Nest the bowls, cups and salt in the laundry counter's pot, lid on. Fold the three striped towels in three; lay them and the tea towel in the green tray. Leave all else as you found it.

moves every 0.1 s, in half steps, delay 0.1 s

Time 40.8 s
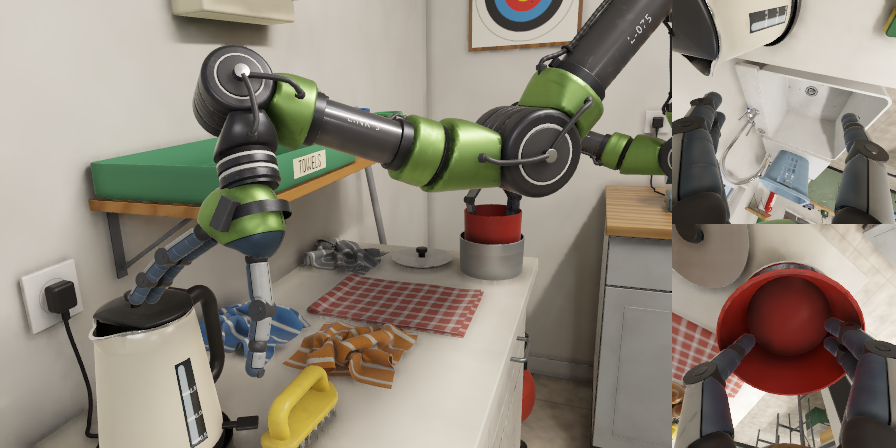C515 R591589573497600499597503522077t500458647i512552647m488553647e678548526 L466559380455588484582533453126t500575645i512426647m488426647e558525419

R503556500
R503556500
R506556501
R504554502
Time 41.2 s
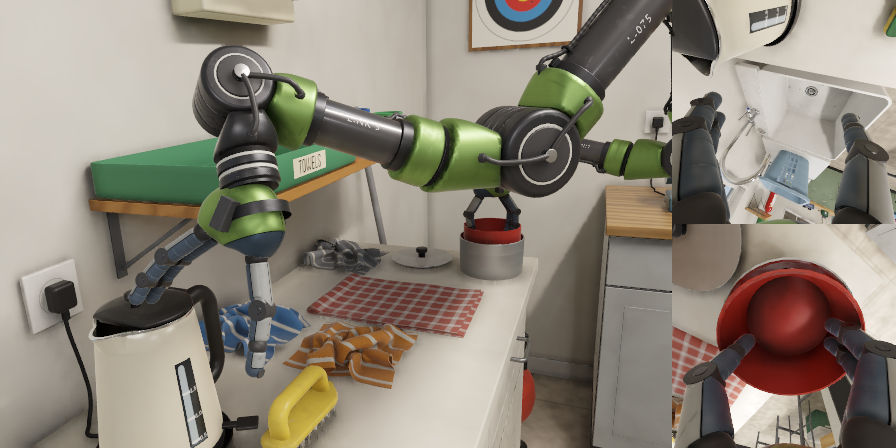C515 R590597573497600499597503522077t500458647i512552647m488553647e678548526 L466559380455588484582533453126t500575645i512426647m488426647e558525419

R506552501
R503544500
R503534500i500538485m500533489
R503522500
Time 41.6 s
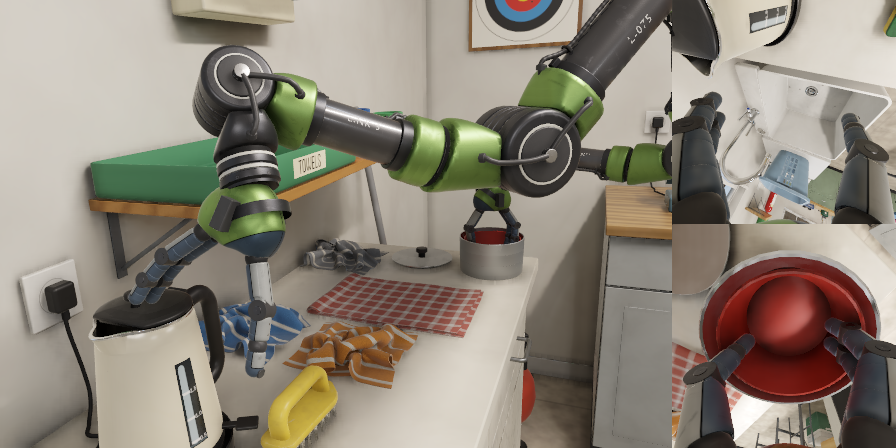C515 R591605573497600499597503522077t500458647i512552647m488553647e679548525 L466559380455588484582533453126t500575645i512426647m488426647e558525419

R503518500
hold
hold
hold
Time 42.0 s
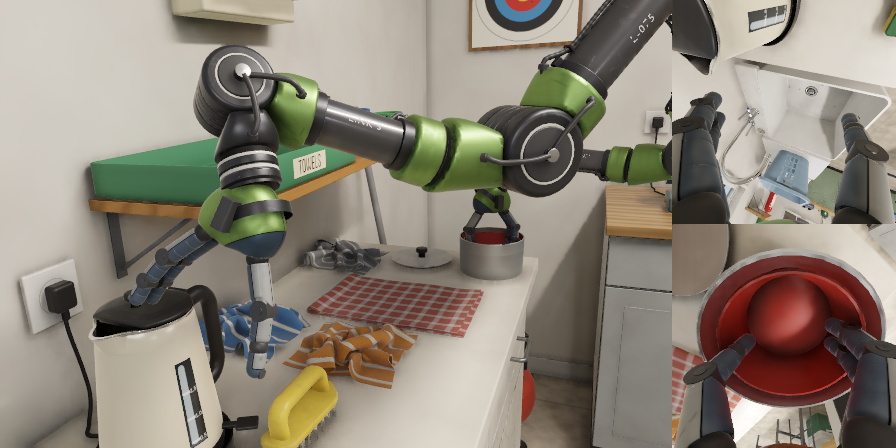C515 R590605573497600500597503522077t500459647i512552647m488553647e678548526 L466559380455588484582533453126t500575645i512426647m488426647e558525419

hold
hold
hold
Rm500532489
hold
hold
hold
Rm500531489
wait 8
Rm500531490
hold
Ri500538485
Rm500530490
hold
hold
hold
Ri500539485
hold
hold
hold
R506514501t500491499i500511497m500507498
R506510501t500507499i500493500m500492500
R506506501t500510499i500490500m500489500
R506502501t500512499i500488500m500488500
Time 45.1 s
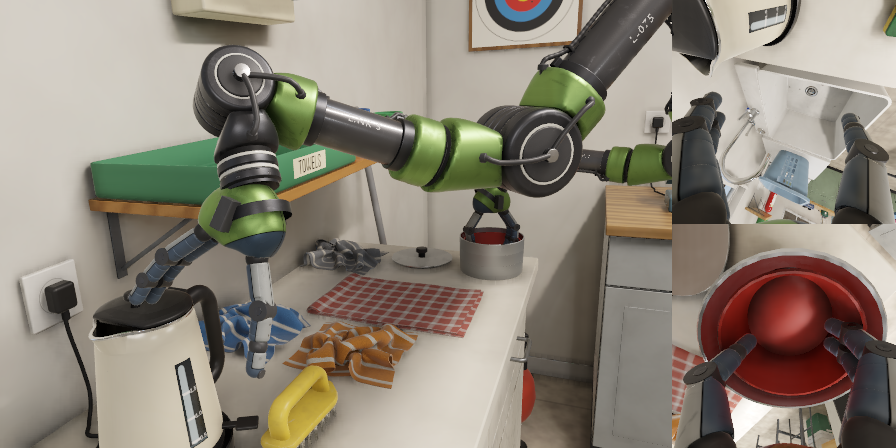C515 R590605573497600499597503522074t500461647i512551647m488552647e678548526 L466559380455588484582533453126t500575645i512426647m488426647e558525419

Rt500507499i500489500m500488500
R504492499t500506500i500488500m500488500
R504494499t500504500i500488500m500488500
Rt500503500i500488500m500488500
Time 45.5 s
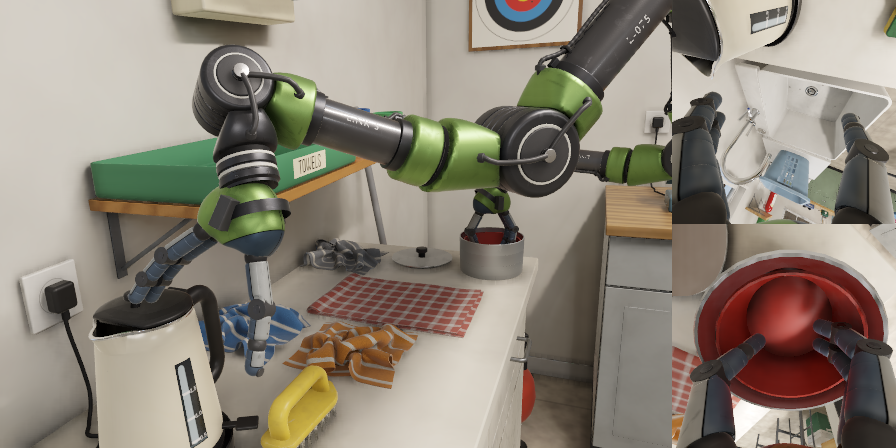C515 R590606573497600499597503522050t500471646i512538647m488538647e679548525 L466559381455588484582533453126t500575645i512426647m488426647e558525419

R501494502t500507498i500496499m500496499
R501492502t500517494i500488497m500488497
R501482502t500502500i500498500m500498500
R503470500t500507498i500491499m500491499
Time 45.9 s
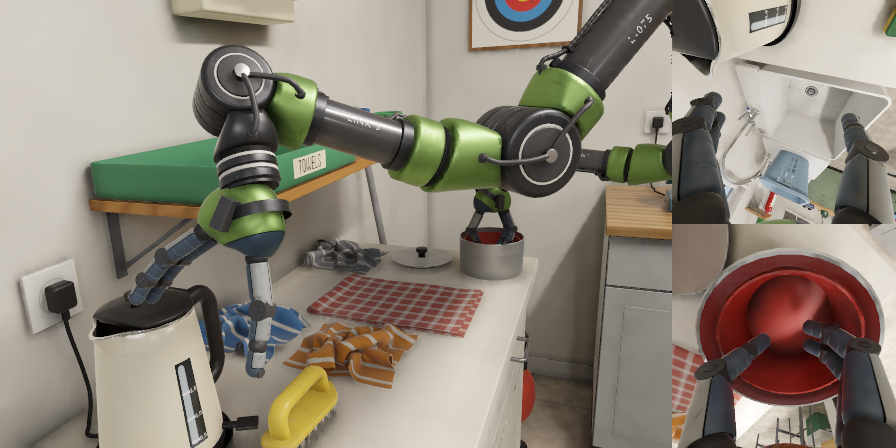C515 R591605573497600499597503522031t500479644i512528646m488528646e679548525 L466559380455588484582533453126t500575645i512426647m488426647e558525419

R503452500t500490503i500501501m500501501
R503434500
R501420502
R501412502
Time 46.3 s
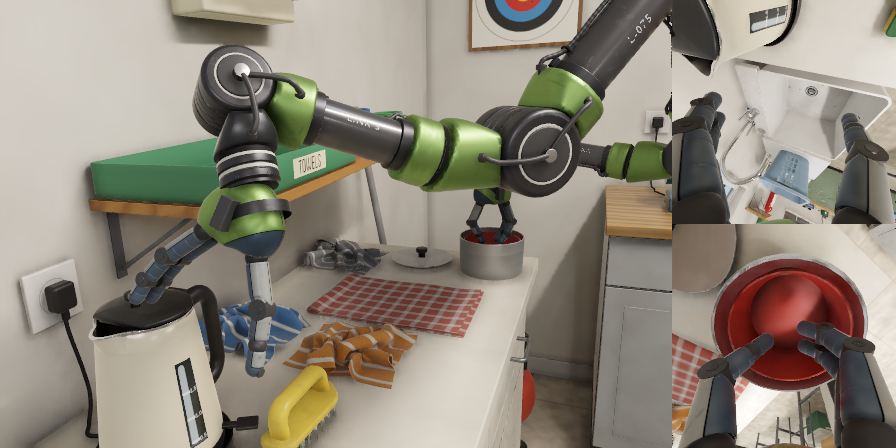C515 R591599573497600499597503522028t500478645i512523646m488523646e679548525 L466559380455588484582533453126t500575645i512426647m488426647e558525419

R501412502
R504416502
R504428502
R504440502
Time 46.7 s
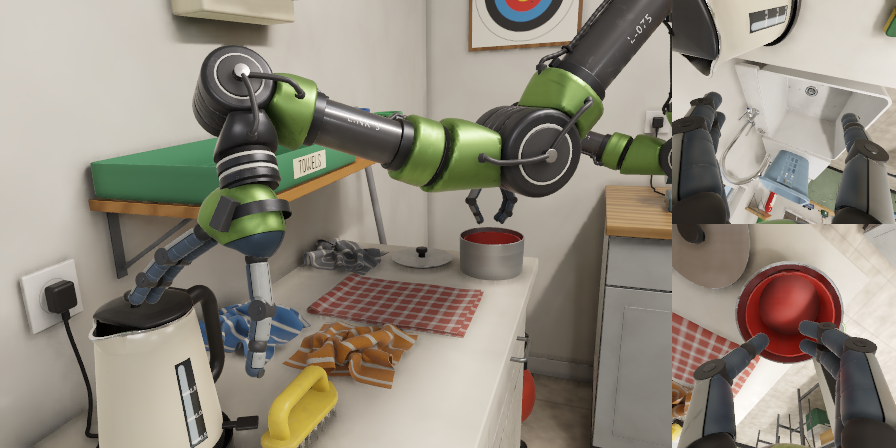C515 R590584573497600499597504522033t500474645i512525646m488525646e677548527 L466559380455588484582533453126t500575645i512426647m488426647e558525419

R503460500
hold
hold
hold
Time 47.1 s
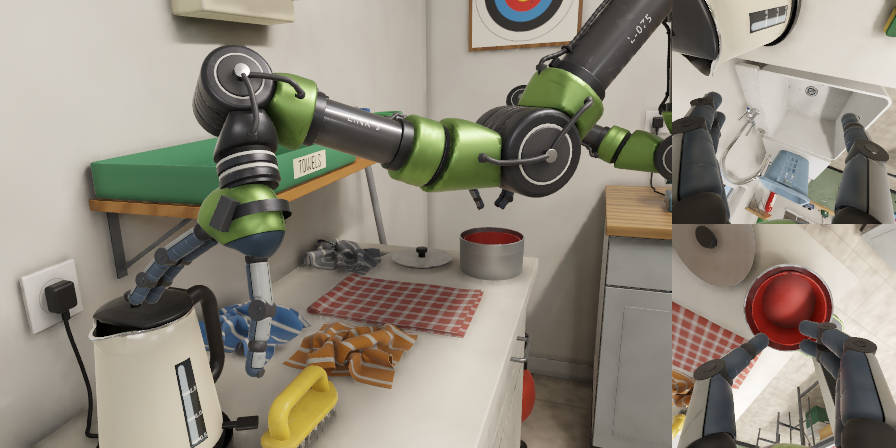C515 R591577573497600499597503522033t500474645i512525646m488525646e676548528 L466559380455588484582533453126t500575645i512426647m488426647e558525419

hold
hold
hold
R501500502
R501502502
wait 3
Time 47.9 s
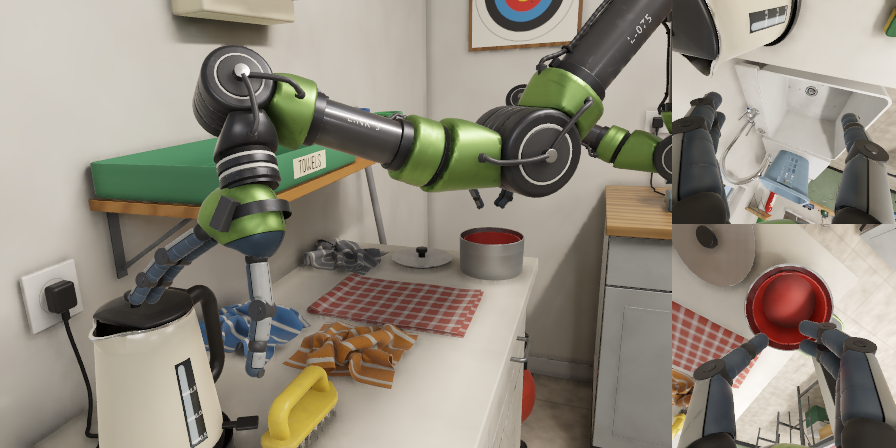C515 R590578573497600499597503522033t500474645i512525646m488525646e675548528 L466559380455588484582533453126t500575645i512426647m488426647e558525419

R501476504501500502500t500502500i500498500m500498500
R501450507502500503500t500505499i500497500m500497500
R496416511504500505500t500501500i500499500m500498500
R496392514503498508500t500506498i500496499m500496499
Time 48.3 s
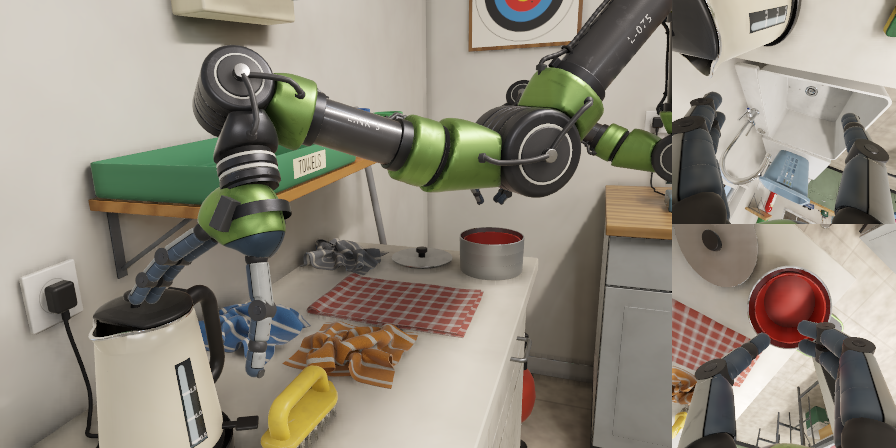C515 R590572574496600500597504523028t500477645i512523646m488523646e674548529 L466559380455588484582533453126t500575645i512426647m488426647e558525419

R492374516505498509500t500499500i500500501m500500501
R491368517505498509500
R486366521506500508500t500497501m500502501
R481368525506500511500i500501500
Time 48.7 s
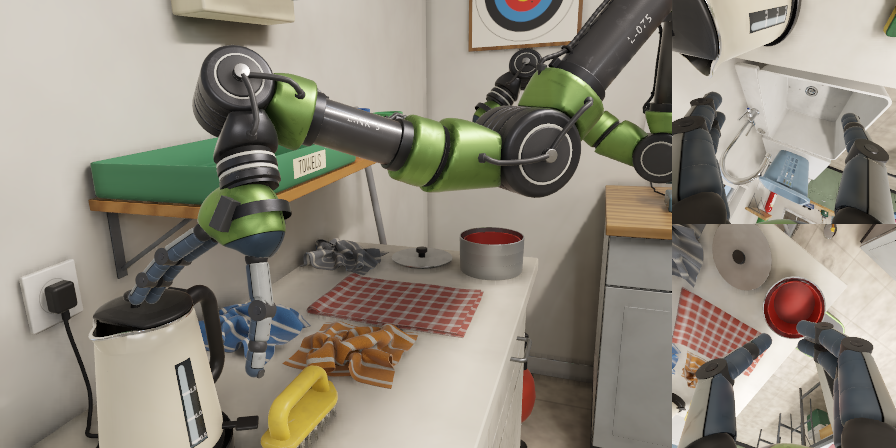C515 R588552576491600503597508524029t500477645i512523647m488523647e665549535 L466559380455588484582533453126t500575645i512426647m488426647e558525419

R472370529506500511500
R468372533507500512500
R463376537507500512500
R458378541506500513500
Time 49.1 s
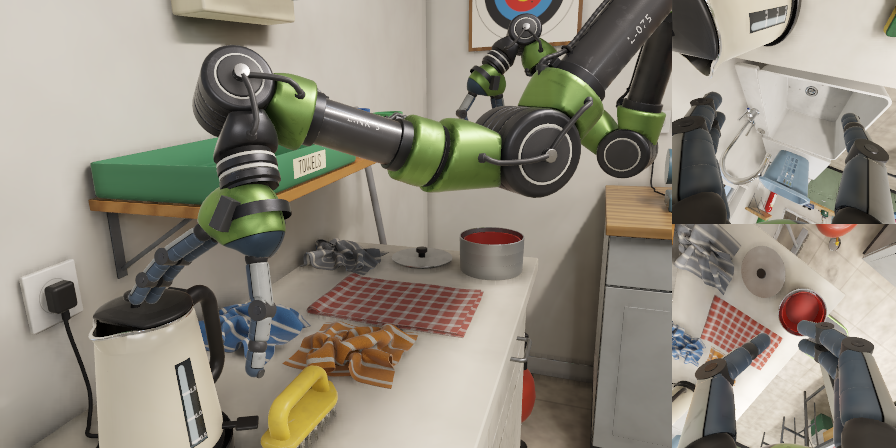C515 R584535580486599506596513524030t500476645i512523647m488523647e655547544 L466559380455588484582533453126t500575645i512426647m488426647e558525419

R452384546504500512500
R444392552503500510500
R430408560503500508500
R417426566
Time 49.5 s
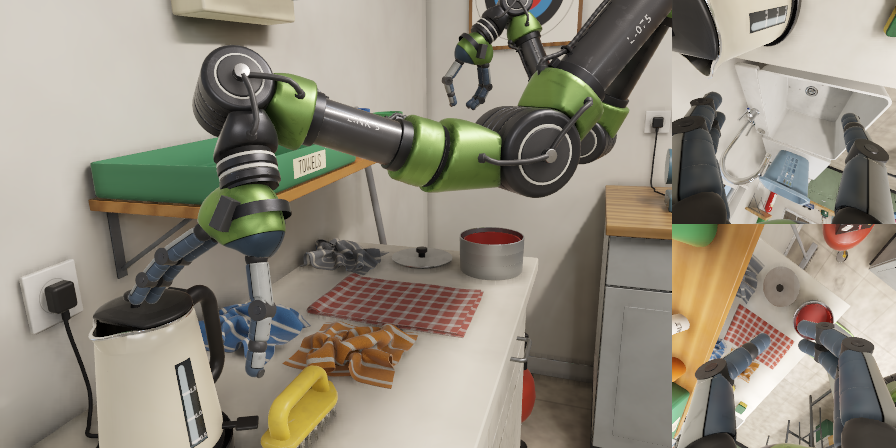C515 R574515589479597509595518524030t500476645i512523647m488523647e636539561 L466559380455588484582533453126t500575645i512426647m488426647e558525419

R403448571501500502500
R396464575499500498500
R393478577499500496500
R391484578499500496500
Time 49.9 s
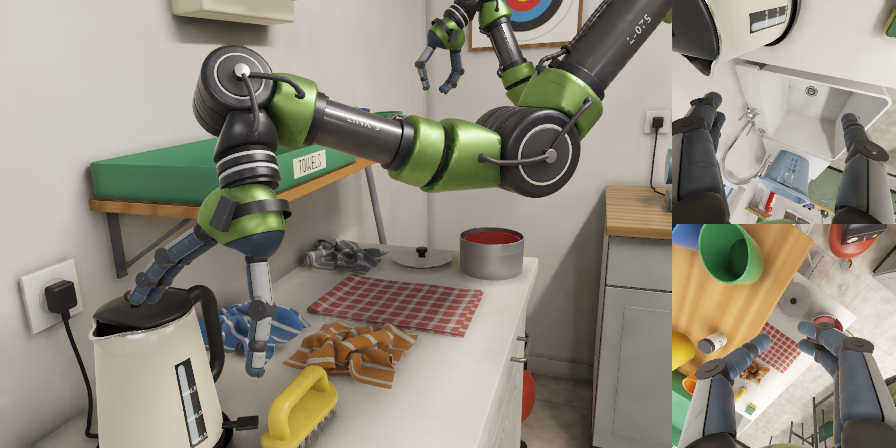C515 R558508601480598509595517524030t500476645i512523647m488523647e623529570 L466559380455588484582533453126t500575645i512426647m488426647e558525419

R391490578499500496500
R390494577499500496500
R390500577
R390506574499500498500
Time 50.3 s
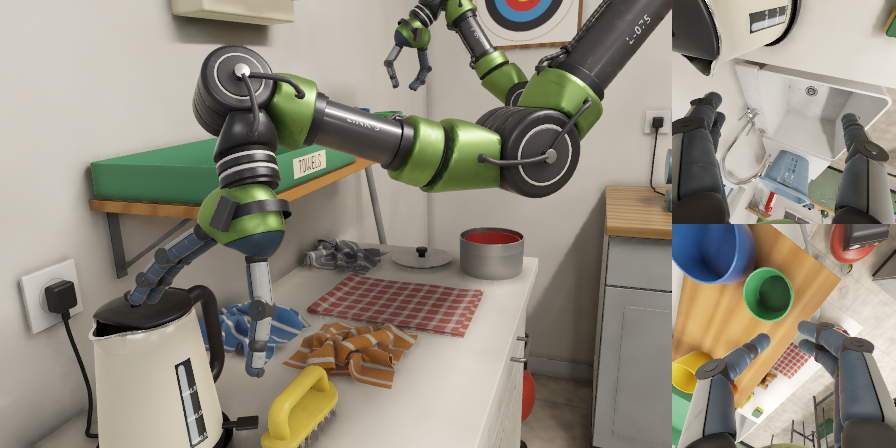C515 R543507611483598508596515524030t500476645i512523647m488523647e616521576 L466559380455588484582533453126t500575645i512426647m488426647e558525419

R389514572
R389520572500500500500
R389526570
R394530569
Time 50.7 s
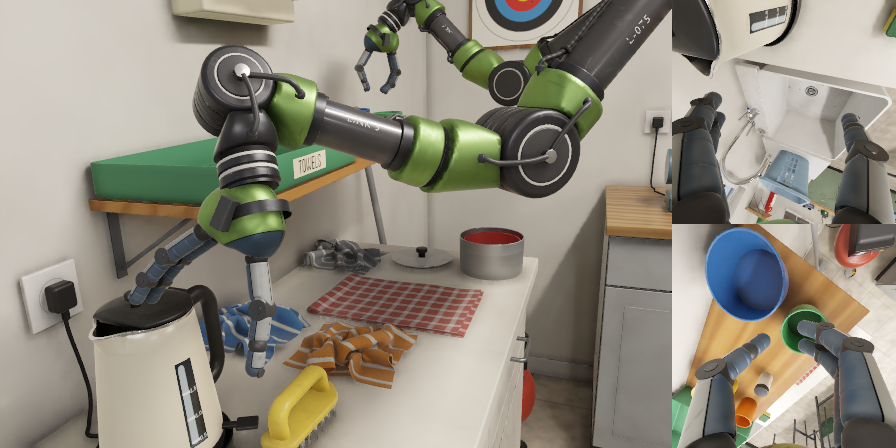C515 R523509624485599506596513524030t500476645i512523647m488523647e605507582 L466559380455588484582533453126t500575645i512426647m488426647e558525419

R409528556
R431522544
R458514528
hold
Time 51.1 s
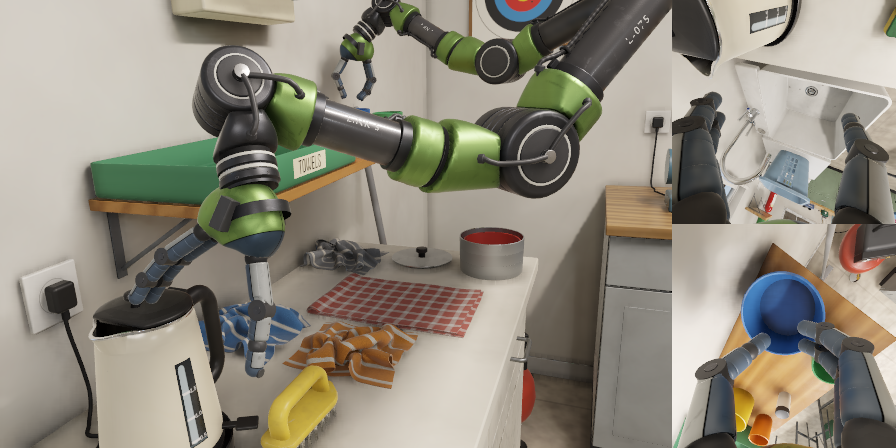C515 R511513632485599506596513524030t500476645i512523647m488523647e601497585 L466559380455588484582533453126t500575645i512426647m488426647e558525419

hold
hold
hold
hold
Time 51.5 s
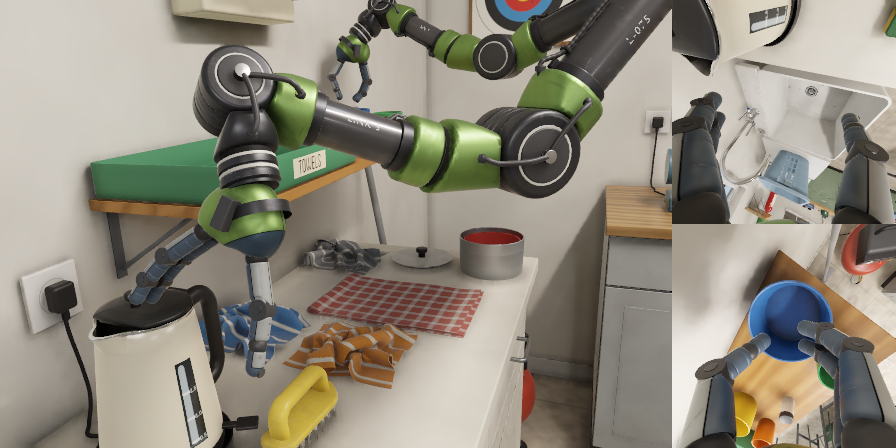C515 R510513633484598507596514524030t500476645i512523647m488523647e600495586 L466559380455588484582533453126t500575645i512426647m488426647e558525419

R501506502
R500514500
R498524501
R498530501
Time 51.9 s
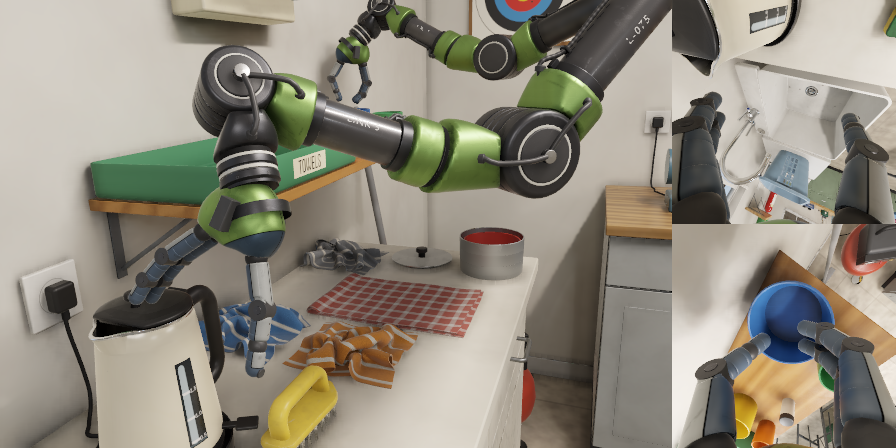C515 R509515633484598507596514524030t500476645i512523647m488523647e600496585 L466559380455588484582533453126t500575645i512426647m488426647e558525419

R498534501
R497538502
R497538502
R497538502
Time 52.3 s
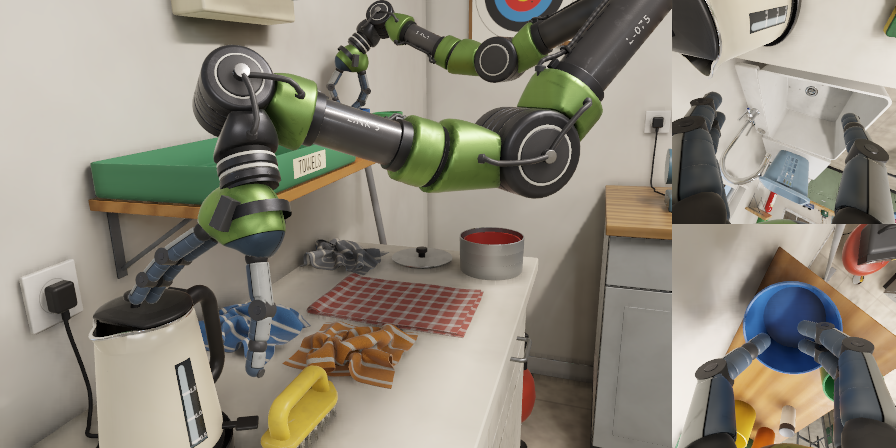C515 R508521634484598507596514524030t500476645i512523647m488523647e600497585 L466559380455588484582533453126t500575645i512426647m488426647e558525419

R498532501
R500526500
hold
hold
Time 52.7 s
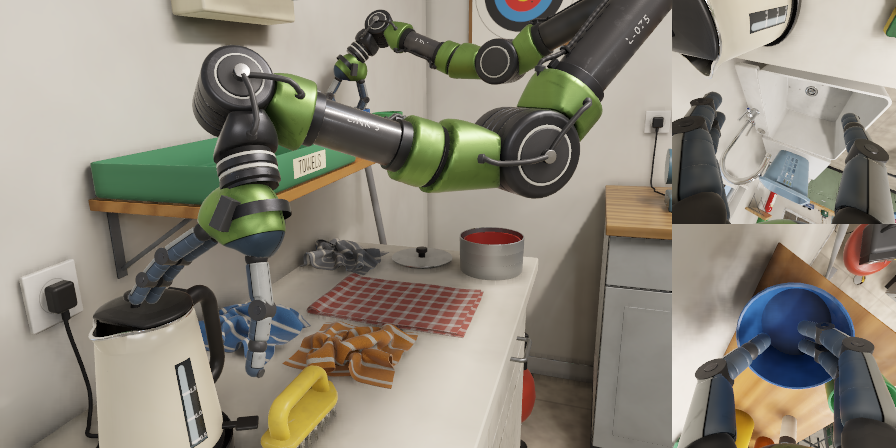C515 R507526634484598507596514524030t500476645i512523647m488523647e600498584 L466559380455588484582533453126t500575645i512426647m488426647e558525419

hold
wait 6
Rt500491500i500508500m500508500
Rt500483500i500517500m500517500
Rt500483500i500517500m500517500
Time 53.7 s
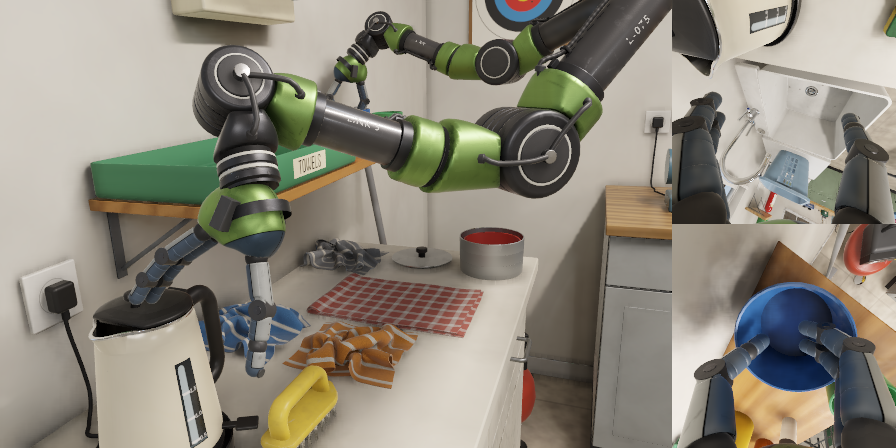C515 R507526634484598507596514524042t500469645i512529647m488529647e600498584 L466559380455588484582533453126t500575645i512426647m488426647e558525419

hold
Rt500491500
R506498501t500489500i500508499m500508499
Rt500488500i500509499m500509499
Rt500486500i500510499m500510499
Rt500484501i500511500m500512500
Rt500482501i500512500
Rt500481500i500513500m500513499
Rt500479500i500514500m500514499
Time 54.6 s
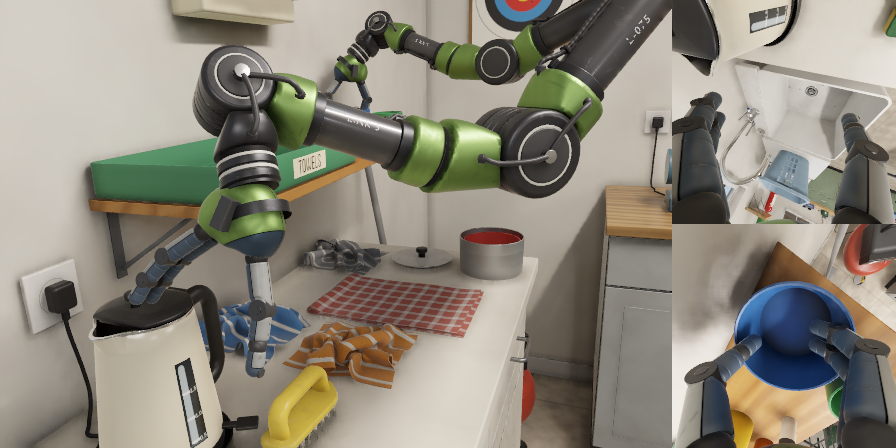C515 R508526634484598507596514524052t500466645i512536647m488536647e600498584 L466559380455588484582533453126t500575645i512426647m488426647e558525419

Rt500477500i500515500m500515499
Rt500476499i500515499m500516499
Rt500474499i500516499m500517499
Rt500472499i500517499m500518499
Rt500471498i500518498m500519498
Rt500469497i500519498m500520498
Rt500468497m500521498
Rt500466497i500521498m500522498
Rt500465496m500523498
Rt500463496i500522498m500524498
Rt500462495i500523497m500525497
Ri500524497m500526497
Rt500461495i500525497m500527496
Ri500526497m500528496
Rt500460495
Ri500527496m500529496
Ri500528496m500530496
Ri500529496m500531495
Rm500531495
Ri500530495m500532494
Ri500530495
Ri500531495m500533494
Rt500459495m500534494
Ri500532494
Rm500534493
Ri500532494m500535493
Ri500532494
Ri500532494
Rm500535492
Ri500532493
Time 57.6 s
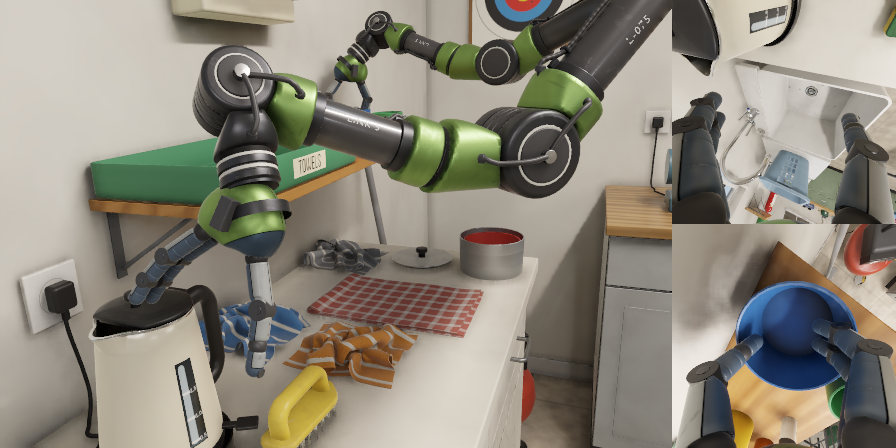C515 R508526634484598507596514524054t500469645i512540647m488540647e601498584 L466559380455588484582533453126t500575645i512426647m488426647e558525419

Ri500533493
Rm500535492
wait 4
Rm500535492
Ri500532494
hold
hold
hold
R503496500
R504492499
R504486499
R506480498m500535493
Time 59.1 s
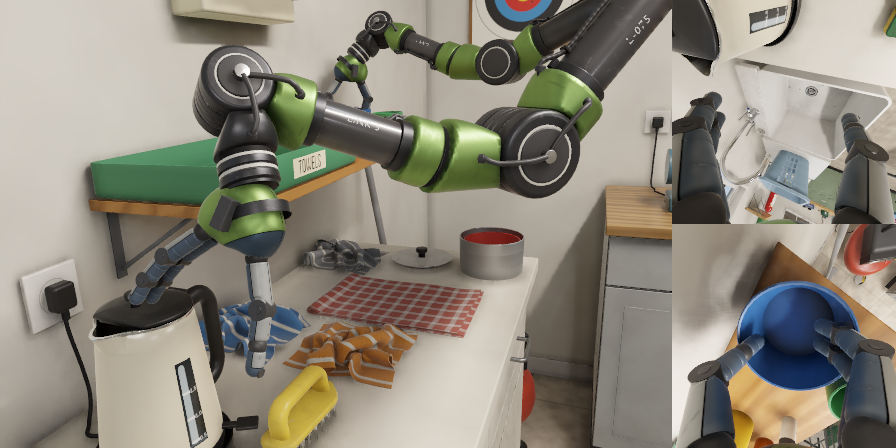C515 R508525634484598507596514524055t500469645i512541647m488541647e601498584 L466559380455588484582533453126t500575645i512426647m488426647e558525419

R506476498
R506476498
R506478498i500530494m500533492
R506482501
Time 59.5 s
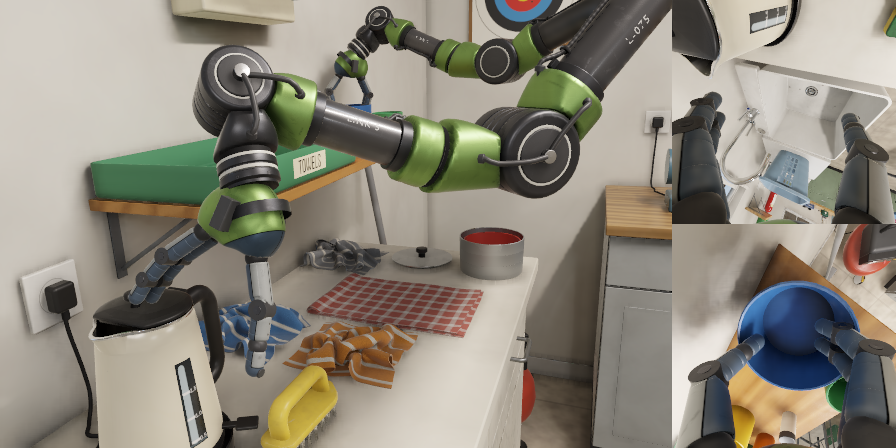C515 R508522634484598507596514524055t500470645i512542647m488542647e600497585 L466559380455588484582533453126t500575645i512426647m488426647e558525419

hold
R506494501i500529494
Rm500532493
hold
Ri500528494
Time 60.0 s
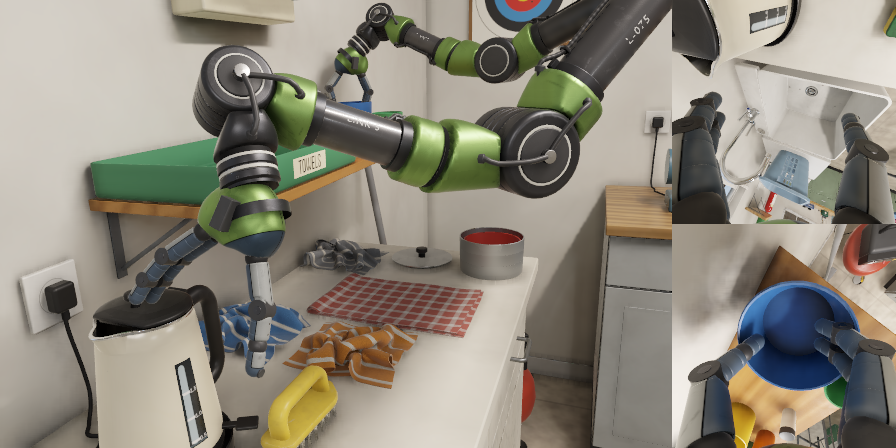C515 R508521634484598507596514524055t500469645i512541647m488542647e600497585 L466559380455588484582533453126t500575645i512426647m488426647e558525419

Rm500531493
hold
Ri500528494
hold
Ri500527494
Rm500530493
Ri500527495
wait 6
Rm500530494
hold
hold
Ri500527496
hold
hold
hold
hold
hold
Ri500526495
hold
Ri500525495
Rm500529494
Ri500525496
hold
hold
R504490499
R506480498
R509464498
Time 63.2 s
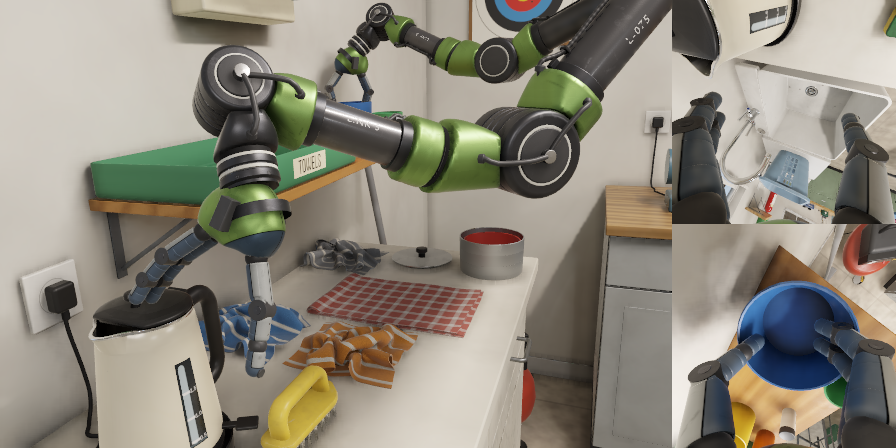C515 R508520634484598507596514524055t500469645i512541647m488541647e600497585 L466559380455588484582533453126t500575645i512426647m488426647e558525419

R512448496m500529495
R519440492
R530436484i500524496
R546446474
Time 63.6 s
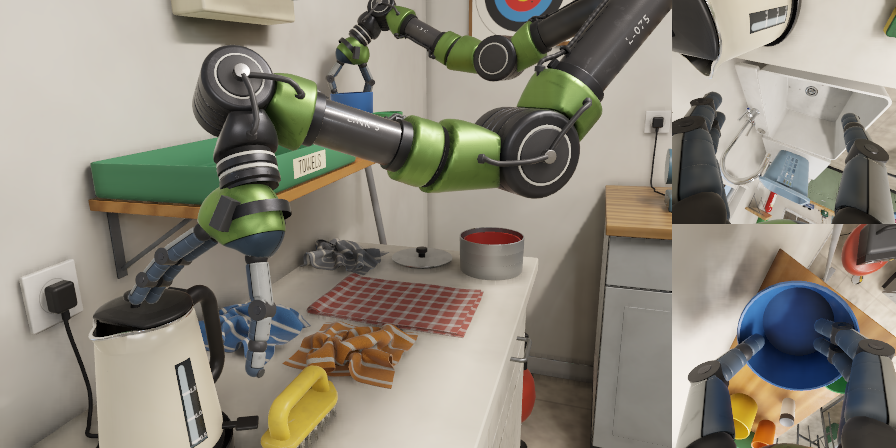C515 R510513633484598507596514524055t500469645i512541647m488541647e600496585 L466559380455588484582533453126t500575645i512426647m488426647e558525419

R561458462
R575474453
R585486446
R589494442
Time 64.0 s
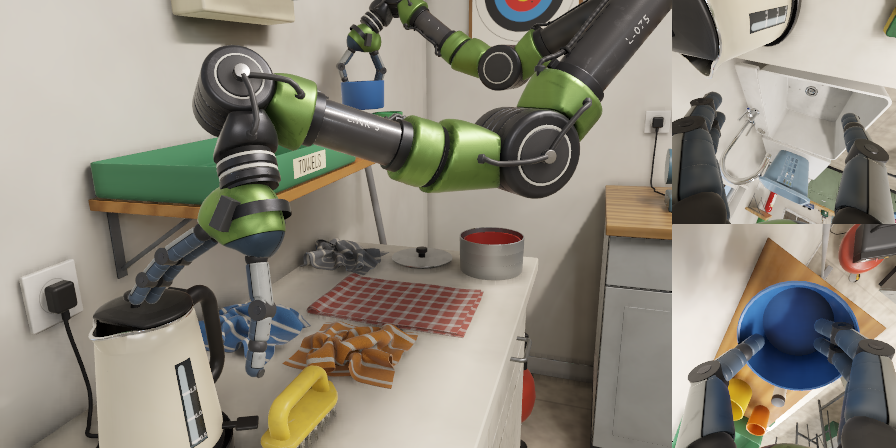C515 R518507627483598507596514524055t500469645i512541647m488541647e602501584 L466559380455588484582533453126t500575645i512426647m488426647e558525419

R591498441
R593498440m500528494
R591500438i500523496
R591500438
